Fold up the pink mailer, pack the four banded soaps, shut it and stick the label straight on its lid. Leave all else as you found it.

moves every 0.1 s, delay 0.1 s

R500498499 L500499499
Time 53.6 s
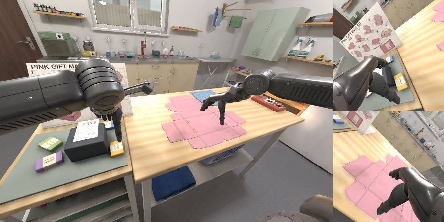C534 R559575357500600500449500586096t515488623i521606624m504606625r487607622l472604602e617517273 L461572325500600500551500414096t515512623i521394624m504394625r487393622l472396602e409535257 E469526

R500495498e505506501 L500495498e502503502
R500488498501500500500e511511503 L500487497501500500500e504507503
R500478497e515512505 L501477497e506506503
R500470497e514508507 L501471497e509503503
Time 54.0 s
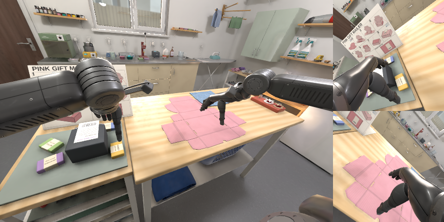C533 R558575357500600500449500586096t515488623i521606624m504606625r487607622l472604602e618521274 L461571325500600500551500414096t515512623i521394624m504394625r487393622l472396602e409539259 E469526

R500469498e511504509 L500470498e511499502
R499472499500500500500e508500509 L499473499e510496500
R499476500e506497508 L499476500e510494500
R499479499e505496507 L499480499e509494499
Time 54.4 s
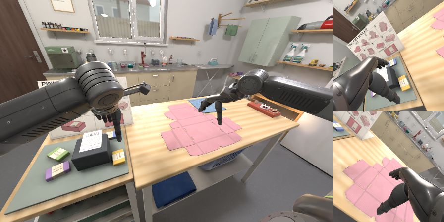C531 R555574362500600501449499586096t515488623i521606624m504606625r487607622l472604602e620531282 L458571330500600501551501414096t515512623i521394624m504394625r487393622l472396602e409548263 E469526

R499479499e504497508 L499480499e510496500
R499481500e503499509 L499482499e512499500
R499487500e502500508 L499488500e512506501
R499494500499500500500 L498496500499500500500e510510502
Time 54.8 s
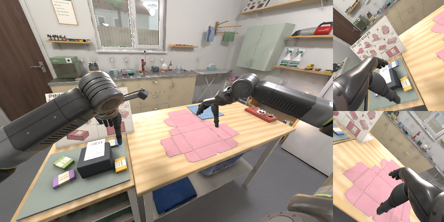C529 R552577367500600501449499586096t515488623i521606624m504606625r487607622l472604602e618542290 L455574335500600501551501414096t515512623i521394624m504394625r487393622l472396602e410558268 E469526

hold
hold
hold
hold
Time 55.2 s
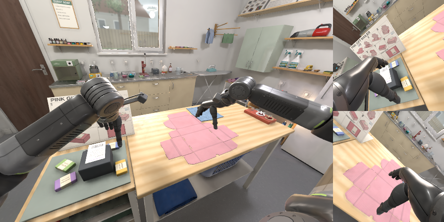C529 R552579368500600499449500586096t515488623i521606624m504606625r487607622l472604602e618545292 L454576336500600499551500414096t515512623i521394624m504394625r487393622l472396602e412562269 E469526

hold
R499498499 B499497499
B497491498
B494483497
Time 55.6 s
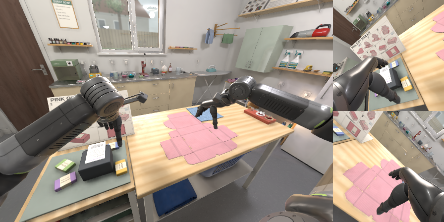C529 R552579368500600500449500586096t515488623i521606624m504606625r487607622l472604602e618545293 L454576336500600500551500414096t515512623i521394624m504394625r487393622l472396602e412562269 E469526

B492475496
B490468494
B488461492
B485456491
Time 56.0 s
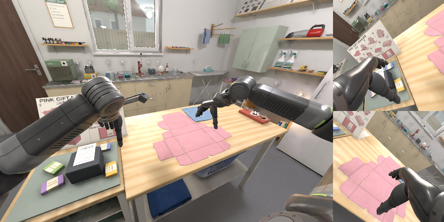C529 R552579368500600500449500586096t515488623i521606624m504606625r487607622l472604602e619545293 L455576336500600500551500414096t515512623i521394624m504394625r487393622l472396602e413562269 E469526

B483450491
R501499498 B482447490
B481443489
B481441489
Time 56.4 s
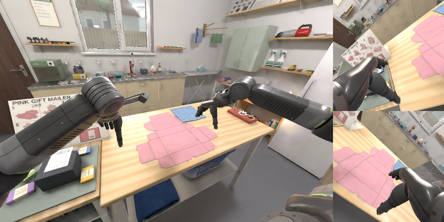C529 R552579368500600500449500586096t515488623i521606624m504606625r487607622l472604602e615545292 L455576336500600500551500414096t515512623i521394624m504394625r487393622l472396602e409562268 E469526

B480438488
B479437488
B480439488
B480439488
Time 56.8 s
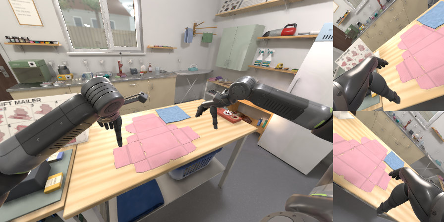C529 R552579368500600499449500586096t515488623i521606624m504606625r487607622l472604602e614545292 L454576336500600499551500414096t515512623i521394624m504394625r487393622l472396602e408562267 E469526

B481441489
B482445490
B483449490
B484453491
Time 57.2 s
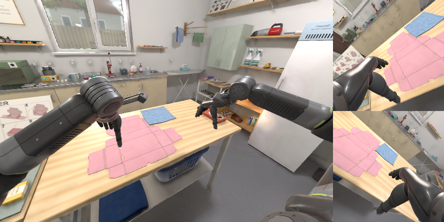C529 R551579368499600500449500586096t515488623i521606624m504606625r487607622l472604602e614545292 L454576335500600500551500414096t515512623i521394624m504394625r487393622l472396602e408562267 E469526

B486459492
B489465493
L499499499 B491473494
B493479496
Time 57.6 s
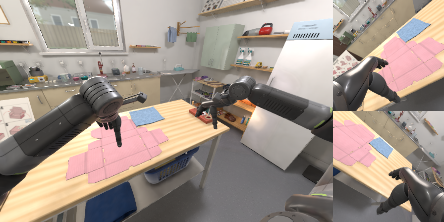C529 R551579368499600500449500586096t515488623i521606624m504606625r487607622l472604602e615545292 L454576335500600500551500414096t515512623i521394624m504394625r487393622l472396602e408562268 E469526

B496487498
hold
hold
hold
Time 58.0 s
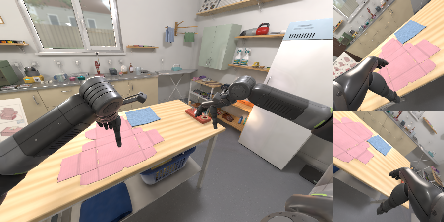C529 R551579368499600500449500586096t515488623i521606624m504606625r487607622l472604602e617545292 L453576335500600500551500414096t515512623i521394624m504394625r487393622l472396602e410562268 E469526

hold
hold
hold
hold
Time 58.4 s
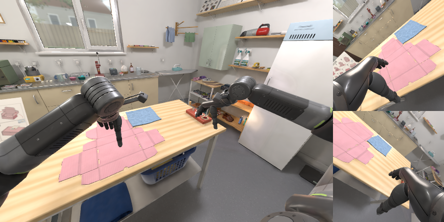C529 R552579368500600500449500586096t515488623i521606624m504606625r487607622l472604602e618545293 L454576336500600500551500414096t515512623i521394624m504394625r487393622l472396602e412562269 E469526

hold
hold
E508502
L500499499 E529510
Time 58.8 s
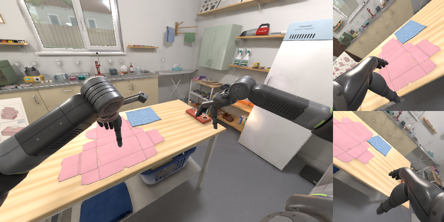C529 R552579368500600500449500586096t515488623i521606624m504606625r487607622l472604602e618545292 L454576336500600500551500414096t515512623i521394624m504394625r487393622l472396602e412562269 E469526

E562521
E596532
E623541
E638545
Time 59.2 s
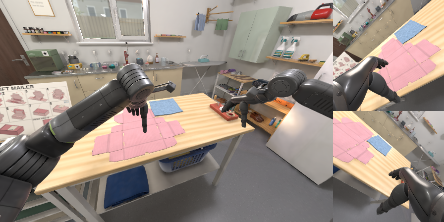C533 R578577356499600500467500594096t515488623i521606624m504606625r487607622l472604602e629543269 L477574343500600500533500406096t515512623i521394624m504394625r487393622l472396602e422560286 E481530

E638545
E622540
E594531
E557519
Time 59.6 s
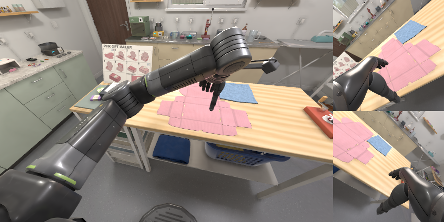C545 R639573289499600500527500596096t515488623i521606624m504606625r487607622l472604602e630538189 L549570337500600500473500404096t515512623i521394624m504394625r487393622l472396602e471556322 E516541

hold
hold
hold
hold
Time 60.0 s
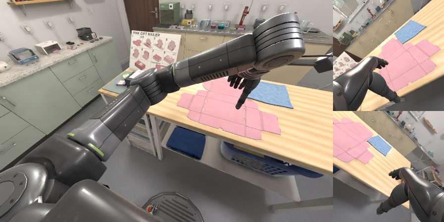C547 R647572269499600500541500591096t515488623i521606624m504606625r487607622l472604602e624537171 L564569330500600500459500409096t515512623i521394624m504394625r487393622l472396602e485555326 E524544

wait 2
Lt501500500i500499500
Lt520488503i501493497m500496500r500499500
Lt550458495i502483492m500486497r499491497l499498499
Lt559428477i504468479m500466488r498484494l495492495
Lt536411458i505470478m500466485r496470483l491486489
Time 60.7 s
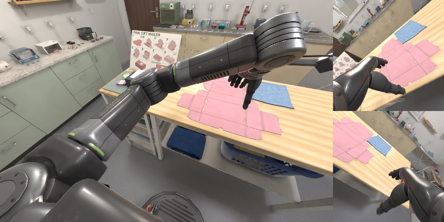C547 R647572269499600500541500591096t515488623i521606624m504606625r487607622l472604602e624537171 L564569330500600500459500409090t549490624i522385620m504385624r487388620l471395602e485555326 E524544

Lt496420455m500471482l490485486
Lt479450470r497484488l493490490
Lt479478488i501495494m501491491r499493493l497495494
Lt489493498i500495495r499495494l498497496
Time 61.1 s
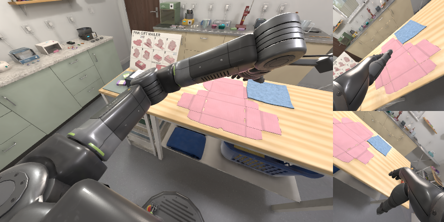C547 R647572269499600500541500591096t515488623i521606624m504606625r487607622l472604602e624537171 L564569330500600500459500409029t563400576i526362604m504350605r483361604l462381590e485555326 E524544

Rt501500500i500501500 Lt495497499r499495494
Rt520512503i501507497m500504500r500501500 Li500496496m500499499
Rt550542495i502517492m500514497r499509497l499502499 Lt501501500i500497496r500498498
Rt559572477i504532479m500534488r498516493l495508495 Lt501500500i501497496
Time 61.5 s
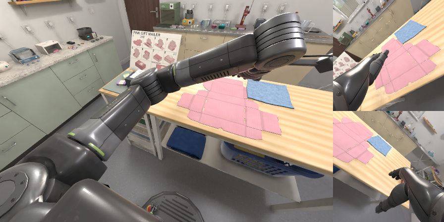C547 R647572269499600500541500591096t526493625i521608623m504608625r487607622l472604602e624537171 L564569330500600500459500409029t556396574i526358599m505347602r482355598l461380589e485555326 E524544

Rt536590458i505530478m500534485r496530483l491514489
Rt496580455m501529482l490515486 Lt499499500i500500499
Rr497520484l493510490
Ri501506494m500509492r498510490l497505494 Ll500497497
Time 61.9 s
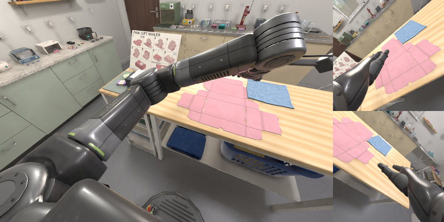C547 R647572269499600500541500591036t572591580i526637605m504647608r484637606l463618591e624537171 L564569330500600500459500409030t557396574i527356596m505347602r482355597l461380589e485555326 E524544

Rt489507498m500504495l498503496 Lt498499500
Rt495503499 Lt497499500
R500500500i500503496 Lt499500500l499498497
R502502502501501501500t499500500i500503496l499503497 Lt501500500l499498497
